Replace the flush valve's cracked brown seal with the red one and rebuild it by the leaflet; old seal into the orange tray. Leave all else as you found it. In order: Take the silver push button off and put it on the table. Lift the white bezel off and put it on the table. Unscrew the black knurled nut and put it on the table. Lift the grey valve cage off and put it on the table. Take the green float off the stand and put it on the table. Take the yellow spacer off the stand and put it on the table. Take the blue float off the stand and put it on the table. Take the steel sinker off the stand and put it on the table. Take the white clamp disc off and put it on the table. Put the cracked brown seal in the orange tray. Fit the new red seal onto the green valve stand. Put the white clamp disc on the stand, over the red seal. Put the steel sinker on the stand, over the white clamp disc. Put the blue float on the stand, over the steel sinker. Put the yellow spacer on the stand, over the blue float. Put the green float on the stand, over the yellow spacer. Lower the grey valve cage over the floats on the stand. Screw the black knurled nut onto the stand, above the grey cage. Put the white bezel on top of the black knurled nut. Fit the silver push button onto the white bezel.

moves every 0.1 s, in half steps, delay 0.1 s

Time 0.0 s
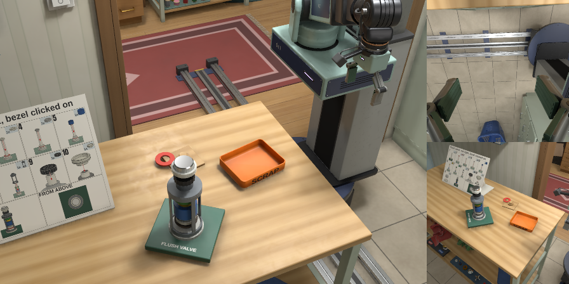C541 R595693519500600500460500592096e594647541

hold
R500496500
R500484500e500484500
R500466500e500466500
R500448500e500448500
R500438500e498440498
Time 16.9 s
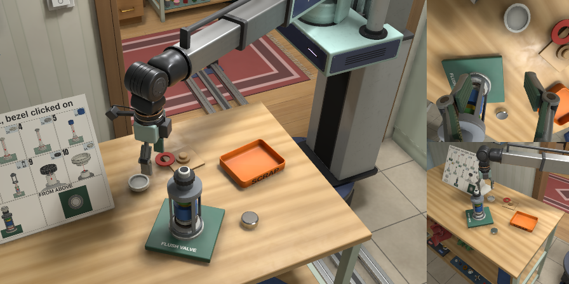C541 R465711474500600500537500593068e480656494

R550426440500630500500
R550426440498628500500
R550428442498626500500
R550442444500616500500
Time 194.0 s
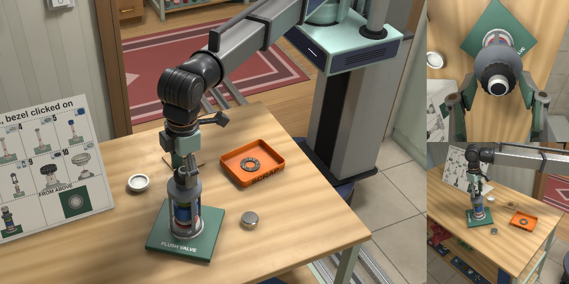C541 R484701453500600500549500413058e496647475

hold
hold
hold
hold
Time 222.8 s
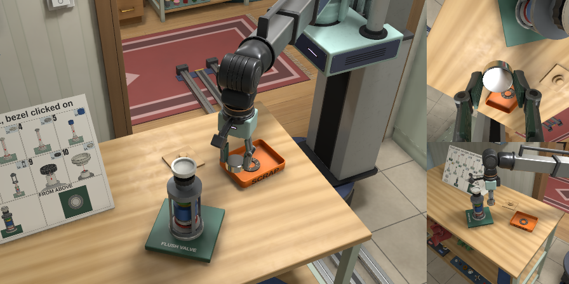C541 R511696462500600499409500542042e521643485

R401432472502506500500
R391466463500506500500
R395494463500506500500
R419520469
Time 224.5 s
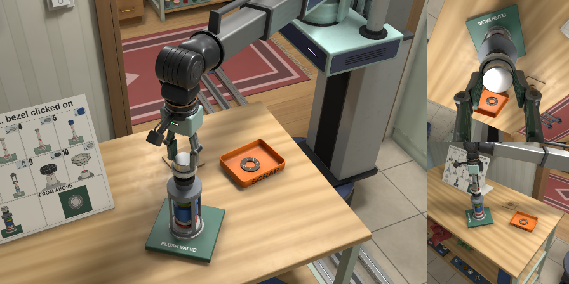C541 R484689453500600500412500547042e495636475

R500512500
R500512500
R500500500
hold
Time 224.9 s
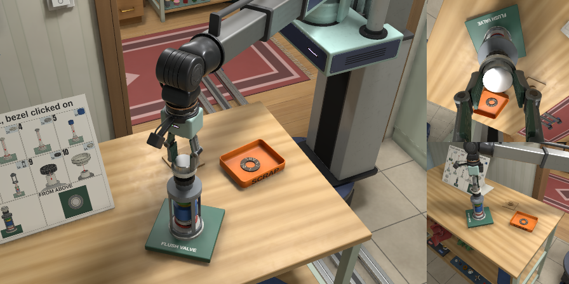C541 R484691453500600500412500547042e495638474

hold
R500498500
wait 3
R500502500
R500504500
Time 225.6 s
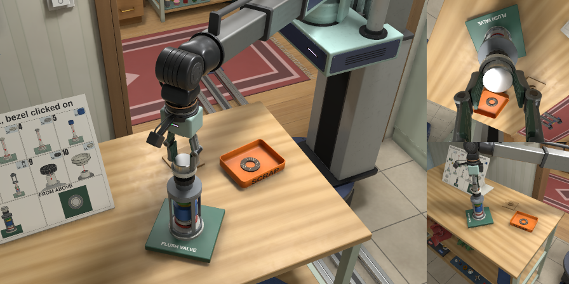C541 R484690453500600500412500547042e495637474

R500506500
R500506500
R500506500
R500506500
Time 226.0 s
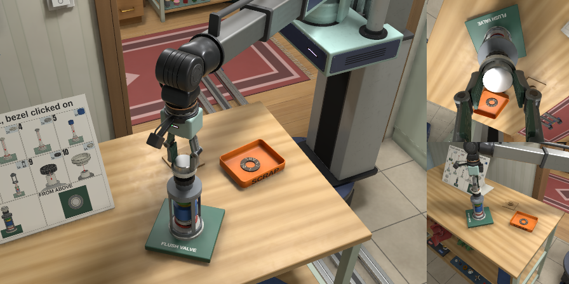C541 R484690453500600500412500547042e495638474

R500506500
R500506500
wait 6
R500506502
hold
R502504500
hold
R502506498
hold
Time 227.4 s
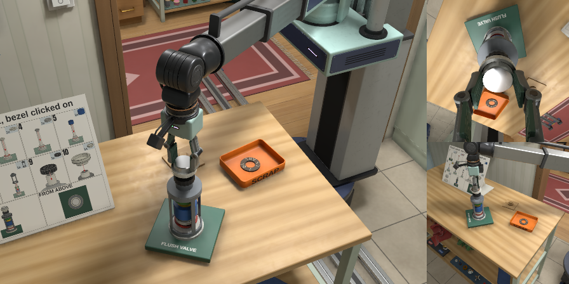C541 R484691453500600500412500547042e496638475

R500504498
R497506496
R498506498
hold
R496504501
hold
R496506503
R499506504
hold
R501506506
hold
R501504506
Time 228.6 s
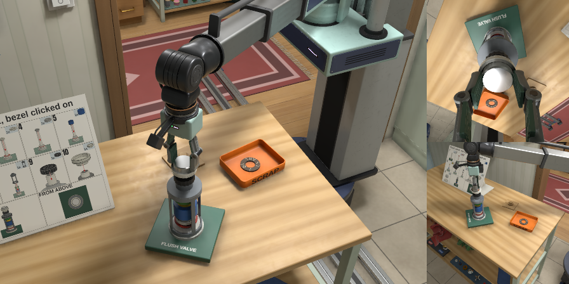C541 R484691453500600499412500547042e495638475

R503504507
R505504505
R505506505
R505506503502502500500
R504504501
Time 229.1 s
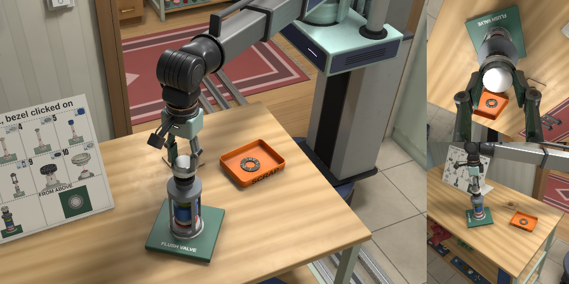C541 R484691453500600499412500547042e496638475

R502504500502500500500
R502506498500498500500
R499506496500496500500
hold
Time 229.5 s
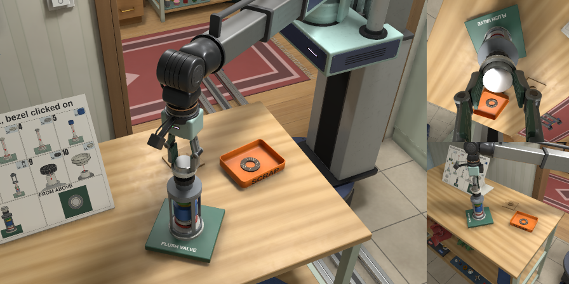C541 R484691453500600500412500547042e496638475

R497504496
hold
R500506498
R499506496
R497506494
hold
R495506495
R495506493
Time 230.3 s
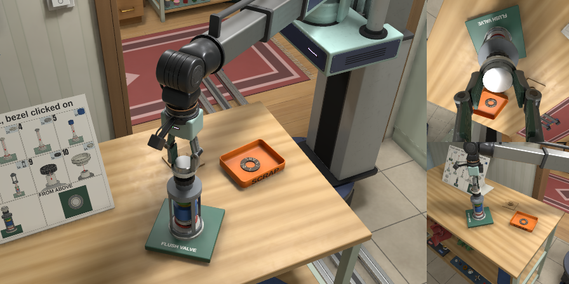C541 R484691453500600500411500546042e495639474

R492506491
R490506492
R500502498500500500500
hold
R500502498
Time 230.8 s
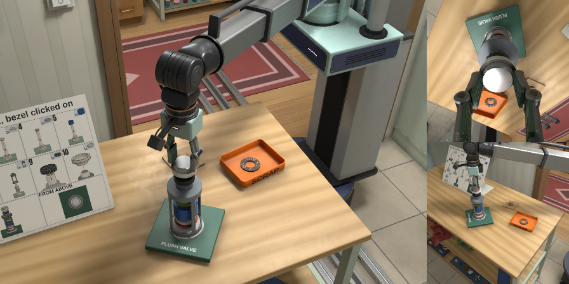C541 R484691453501600501411500546042e495639474

hold
hold
R500502498500500500520
hold
hold
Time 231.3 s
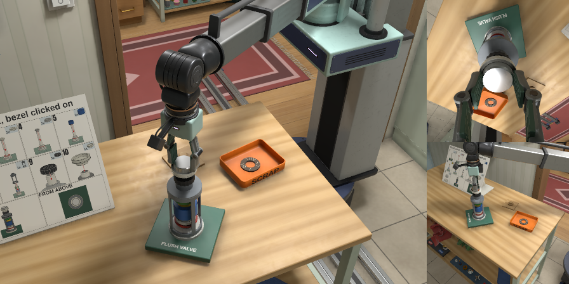C541 R484691453500600500411500546044e495638474

hold
R500498500
R500484500
R501468504500500500534
